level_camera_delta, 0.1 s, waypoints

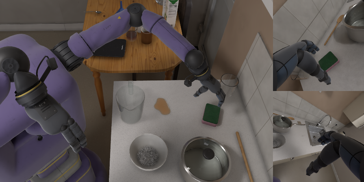R -169 538 293, 0 100 0, 72 0 -69, 83, tips 17 -11 104, 26 92 107, 7 92 107. L 297 839 612, 0 100 1, -92 -1 39, 83, tips 17 11 104, 26 -92 107, 7 -92 107. Camera 968, 0 79 61, 100 0 0

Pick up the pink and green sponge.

R500500500500500500500 L516522501499506500500t500500500
